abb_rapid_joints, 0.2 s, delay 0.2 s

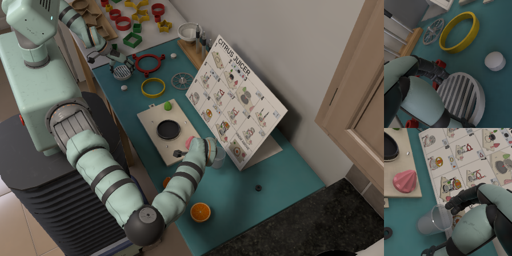R joints 14 88 -25 122 94 -45 8, 392 -317 932, 0 1 -100, 76 65 0, 65, tips 12 0 104, 17 78 106, 4 78 105. L joints 28 89 -68 132 25 -35 70, 320 285 833, 0 0 -100, -87 50 0, 72, tips 13 2 104, 18 -82 105, 3 -82 105. Torso joints 282. Base. Camera 33 -878 1999, 28 52 -81, 88 -48 -1
T_ROB_R: MoveAbsJ [13.5,88.4,-25.5,122.2,93.8,-45.5,7.8], vmax, fine, tool0;
T_ROB_R: g_MoveTo 65.4;
T_ROB_R: Set_thumb [12.5,0.1,104.2];
T_ROB_R: Set_index [17.3,78.0,105.5];
T_ROB_R: Set_middle [3.7,78.2,105.1];
T_ROB_L: MoveAbsJ [27.5,88.8,-68.2,132.0,24.6,-35.2,69.6], vmax, fine, tool0;
T_ROB_L: g_MoveTo 71.8;
T_ROB_L: Set_thumb [12.5,2.3,104.4];
T_ROB_L: Set_index [17.9,-81.8,105.1];
T_ROB_L: Set_middle [3.4,-82.4,105.0];
Set_torso [282.1];
Set_base [0.0,0.0,0.0];

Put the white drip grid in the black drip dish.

T_ROB_R: MoveAbsJ [13.5,88.5,-25.4,122.2,94.0,-45.4,7.9], vmax, fine, tool0;
T_ROB_R: g_MoveTo 65.2;
T_ROB_R: Set_thumb [12.6,-0.2,104.1];
T_ROB_R: Set_middle [3.9,78.9,105.8];
T_ROB_L: MoveAbsJ [37.2,77.1,-69.3,139.7,35.9,-61.4,80.5], vmax, fine, tool0;
T_ROB_L: g_MoveTo 57.3;
T_ROB_L: Set_thumb [13.3,-16.6,105.3];
T_ROB_L: Set_index [17.7,-69.4,106.2];
T_ROB_L: Set_middle [3.3,-76.0,105.1];
Set_base [0.1,0.0,0.0];
